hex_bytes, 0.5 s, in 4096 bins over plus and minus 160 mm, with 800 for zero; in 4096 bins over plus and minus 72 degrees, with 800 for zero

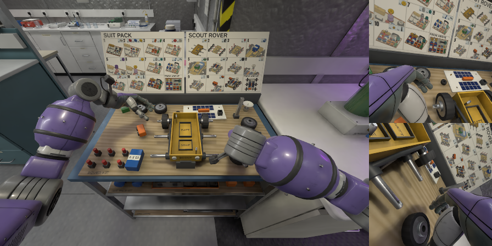R 207 419 279, 46 89 0, 1 0 100, 92, tips 15 -7 124, 24 100 125, 6 100 125, -10 40 66. L -150 362 427, 73 66 -16, 1 -25 -97, 76, tips 15 -1 124, 24 -92 126, 7 -92 125, -10 -41 66. Base. Head 0 45. Camera 1322, 0 70 71, 100 0 0

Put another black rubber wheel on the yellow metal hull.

8417F68828027F37FD1437FF8338008017DA8008007D7800800800800800800800800800800350800800800800800800800800800800800800800800800800800
